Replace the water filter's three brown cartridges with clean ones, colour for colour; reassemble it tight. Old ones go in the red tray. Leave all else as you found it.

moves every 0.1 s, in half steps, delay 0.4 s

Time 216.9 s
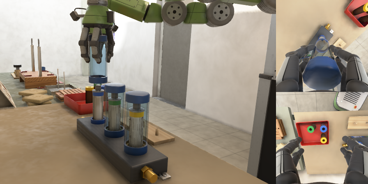C512 R460520502500600500553500415110t519437647i518563646m482563647r482437646e536473500 L472515434500600500537500593036t518526645i518474645m482474645r482527645e547462416

R504498499 L504504499i506554460m506553463r506446461
L502516498i506554460m506553463r506446461
L502534498i506554460m506553463r506446461
L503554497i506554460m506553463r506446461
L504568499i506554460m506553463r506446461
L504570499i506554460m506553463r506446461
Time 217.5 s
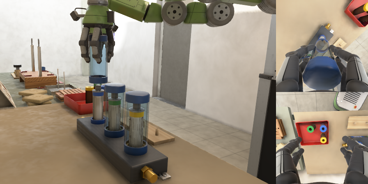C512 R461520502500600500553500415110t519437647i518563646m482563647r482437646e537474500 L472516434500600500537500593036t518526645i518474645m482474645r482527645e547463416

L503568497i506554460m506553463r506446461
L503564497i506554460m506553463r506446461
L504554499i506554460m506553463r506446461
L504534499i506554460m506553463r506446461
L503520497i506554460m506553463r506446461
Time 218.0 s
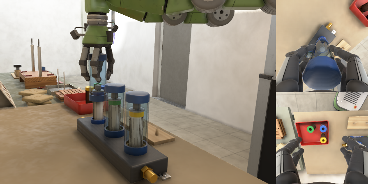C512 R461520502500600500553500415110t519437647i518563646m482563647r482437646e537474500 L472533434501600500537500593036t518526645i518474645m482474645r482527645e547471416

L503514497i506554460m506553463r506446461
L504510499i506554460m506553463r506446461
Li506554460m506553464r506446461
Li506554460m506553464r506446461
Li506554460m506553464r506446461
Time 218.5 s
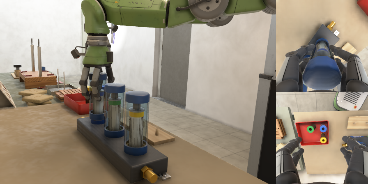C512 R461520502500600500553500415110t519437647i518563646m482563647r482437646e537474500 L472544434501600500537500593036t518526645i518474645m482474645r482527645e547475416

L503502497500500500500i506554460m506553464r506446461
Li506554460m506553464r506446461
L503502497500522500500i506554460m506553464r506446461
L503502497500564500500i506554460m506553464r506446461
L503502497500598500500i506554460m506553464r506446461
L503502497500610500500i506554460m506553464r506446461
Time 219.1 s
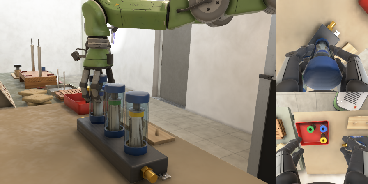C512 R461520502500600500553500415110t519437647i518563646m482563647r482437646e536474500 L472545434500600500537500593036t519526645i518474645m482475645r482527645e547476416

L503502497500612500500i506554460m506553464r506446461
L503502497500612500500i506554460m506553464r506446461
L503502497500614500500i506554460m506553464r506446461
L503502497500612500500i506554460m506553464r506446461
L503502497500612500500i506554460m506553464r506446461
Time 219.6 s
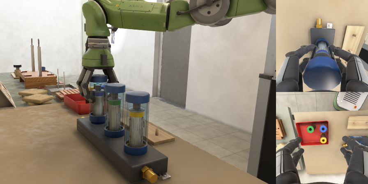C512 R461520502500600500553500415110t519437647i518563646m482563647r482437646e536474500 L472545434500600500594500535036t519526645i518474645m482475645r482526645e548478416

L503502495500612500500i506554460m506553464r506446461
L503502495500612500500i506554460m506553464r506446461
L503502495500612500500i506554460m506553464r506446461
L503502495500612500500i506554460m506553464r506446461
L503502495500612500500i506554460m506553464r506446461
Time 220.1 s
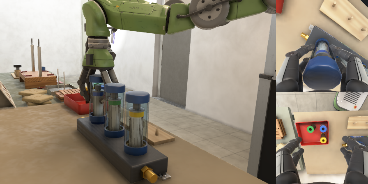C512 R461520502500600500553500415110t519437647i518563646m482563647r482437646e536474500 L472545435500600500577501436036t519526645i518474645m482475645r482526645e548481416

L503502495498612500500i506554460m506553464r506446461
L503502495498612500500i506554460m506553464r506446461
L503502495500612500500i506554460m506553464r506446461
L503502495500612500500i506554460m506553464r506446461
L503502495500612500500i506554460m506553464r506446461
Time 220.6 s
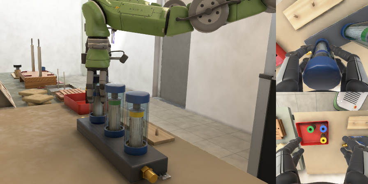C512 R461520502500600500553500415110t519437647i518563646m482563647r482437646e536474500 L472545435500600500483500401036t519526645i518474645m482475645r482526645e548483416

L503502495500612500500i506554460m506553464r506446461
L503502495500612500500i506554460m506553464r506446461
L501502496500612500500i506554460m506553464r506446461
L501502496500600500500t499477492i503536484m503534486r503464484
L503502495500576500500t500498500i501504500m501504500r501496500
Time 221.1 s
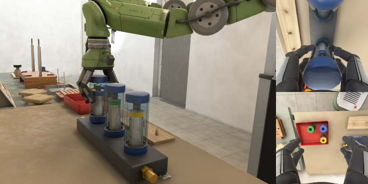C512 R461520502500600500553500415110t519437647i518563646m482563647r482437646e536474500 L472545435500600500406500465036t519526645i518474645m482475645r482526645e547485416

L501502496500550500500t500501500i500500501m500499500r500501500
L501502496500526500500t500501500i500499500m500499500
Lt500501500i500499500m500499500r500501500
L503502497500498500500t500502500m500499500r500501500
L503502497500474500500t500508500i500493500m500492500r500507500
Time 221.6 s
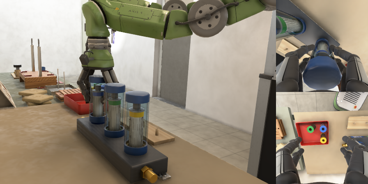C512 R461520502500600500553500415110t519437647i518563646m482563647r482437646e536474500 L472545435500600500409500542040t519528646i518472646m482472646r482528646e547485416

L503500497500432502500t500510500i500491500m500491500r500509500
L504498499500400502500t500506500
L504496499500390500500t500502501i500496501m500497501r500504501
L504496499500390500500r500500501
L502496500500390500500
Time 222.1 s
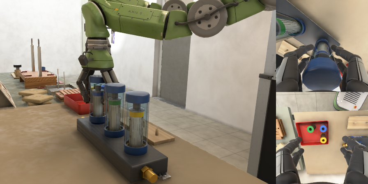C512 R460520502500600500553500415110t519437647i518563646m482563647r482437646e536474500 L472546434500600500403500523053t519535646i518467646m482466646r482534646e547486416

L502498500500390500500i500501500r500499500
L502498500500390500500
L503498497500388500500
L503498497500388500500
L504496499500390500500
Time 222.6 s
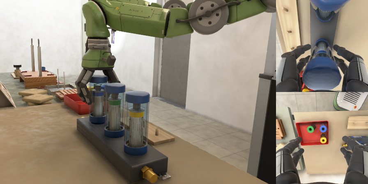C512 R461520502500600500553500415110t519437647i518563646m482563647r482437646e536474500 L472546434500600500431500428059t519537647i518462647m482463647r482537647e548483416

L504496499500390500500
L504498499500390500500
L502498498500390500500
L502498498500390500500
L502496498500390500500
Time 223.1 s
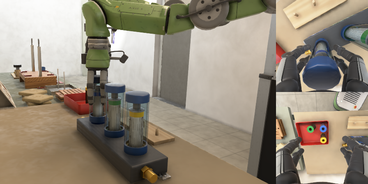C512 R461520502500600500553500415110t519437647i518563646m482563647r482437646e536474500 L472545434500600500529500404059t519537647i518463647m482463647r482537647e548480416

L504498499500388500500
L504496499500390502500
L504496499500390502500
L503498497500390500500
L503498497500390500500
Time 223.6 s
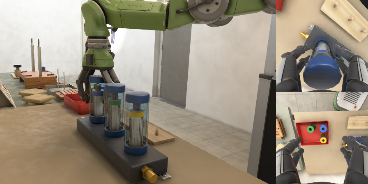C512 R461520502500600500553500415110t519437647i518563646m482563647r482437646e536474500 L472545434501600500597499477059t519537647i518463647m482463647r482537647e547475416

L502498498500388500500
L502498500500402500500
L504496499500430500500
L504496499500458500500t500495500i500505500m500505500r500495500
L503498497500480500500t500489500i500511500m500511500r500489500
